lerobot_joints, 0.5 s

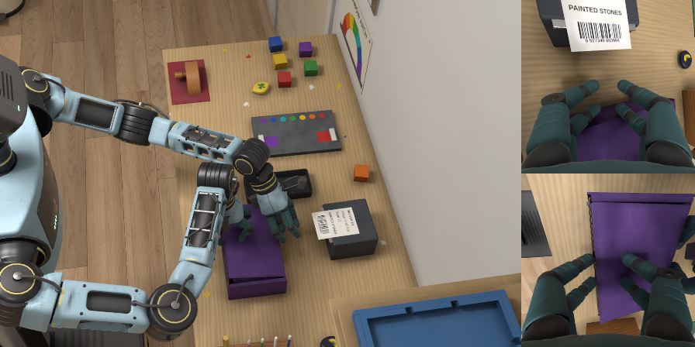R joints 70 14 -78 88 64 -94 71, 482 4 92, 12 -1 -99, 99 -2 12, 34, tips 18 -25 130, 19 25 130, -19 25 130, -19 -24 131. L joints 49 9 -45 69 44 -70 121, 625 6 67, 36 -40 -84, -16 -92 36, 22, tips 19 19 131, 19 -19 131, -19 -19 131, -19 19 131. Torso joints 669. Base. Camera 378 -852 1492, 12 58 -80, 99 -16 2
{"right_j1.pos": 70.3, "right_j2.pos": 13.5, "right_j3.pos": -78.2, "right_j4.pos": 87.5, "right_j5.pos": 63.8, "right_j6.pos": -93.8, "right_j7.pos": 71.4, "right_grip.pos": 30, "right_thumb_x.pos": 18.5, "right_thumb_y.pos": -24.9, "right_thumb_z.pos": 130.3, "right_index_x.pos": 18.6, "right_index_y.pos": 25.2, "right_index_z.pos": 130.4, "right_middle_x.pos": -18.6, "right_middle_y.pos": 24.6, "right_middle_z.pos": 130.3, "right_ring_x.pos": -18.6, "right_ring_y.pos": -23.6, "right_ring_z.pos": 130.6, "left_j1.pos": 49.3, "left_j2.pos": 9.3, "left_j3.pos": -44.6, "left_j4.pos": 69.0, "left_j5.pos": 44.5, "left_j6.pos": -69.7, "left_j7.pos": 121.1, "left_grip.pos": 20, "left_thumb_x.pos": 18.5, "left_thumb_y.pos": 19.5, "left_thumb_z.pos": 131.3, "left_index_x.pos": 18.6, "left_index_y.pos": -19.1, "left_index_z.pos": 130.7, "left_middle_x.pos": -18.6, "left_middle_y.pos": -18.5, "left_middle_z.pos": 130.9, "left_ring_x.pos": -18.6, "left_ring_y.pos": 19.2, "left_ring_z.pos": 130.9, "t1.pos": 668.8, "forward.pos": 0.0, "left.pos": 0.0, "turn_left.pos": 0.0}

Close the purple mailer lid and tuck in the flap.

{"right_j1.pos": 69.7, "right_j2.pos": 9.2, "right_j3.pos": -75.5, "right_j4.pos": 75.1, "right_j5.pos": 72.2, "right_j6.pos": -97.3, "right_j7.pos": 63.3, "right_grip.pos": 36, "right_thumb_x.pos": 18.5, "right_thumb_y.pos": -27.9, "right_thumb_z.pos": 131.3, "right_index_x.pos": 18.6, "right_index_y.pos": 29.5, "right_index_z.pos": 131.6, "right_middle_x.pos": -18.6, "right_middle_y.pos": 28.8, "right_middle_z.pos": 131.3, "right_ring_x.pos": -18.6, "right_ring_y.pos": -27.3, "right_ring_z.pos": 131.2, "left_j1.pos": 49.1, "left_j2.pos": 9.3, "left_j3.pos": -44.6, "left_j4.pos": 69.1, "left_j5.pos": 44.4, "left_j6.pos": -69.4, "left_j7.pos": 121.3, "left_grip.pos": 20, "left_thumb_x.pos": 18.5, "left_thumb_y.pos": 20.1, "left_thumb_z.pos": 130.9, "left_index_x.pos": 18.6, "left_index_y.pos": -18.9, "left_index_z.pos": 130.7, "left_middle_x.pos": -18.6, "left_middle_y.pos": -19.4, "left_middle_z.pos": 130.9, "left_ring_x.pos": -18.6, "left_ring_y.pos": 19.2, "left_ring_z.pos": 130.8, "t1.pos": 668.6, "forward.pos": -0.1, "left.pos": -0.1, "turn_left.pos": 0.0}
